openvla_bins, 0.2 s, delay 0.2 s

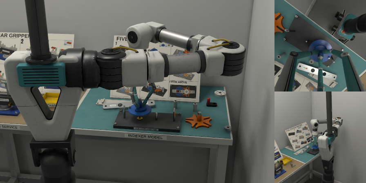R 11 50 1476, 2 90 43, -100 -1 7, 14, tips 0 -13 199, 12 7 199, -11 7 199. Base. Camera 766, -2 -90 -43

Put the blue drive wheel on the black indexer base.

128 129 129 128 128 128 0 128 128 128 128 128 128 128 128 128 128 128 128
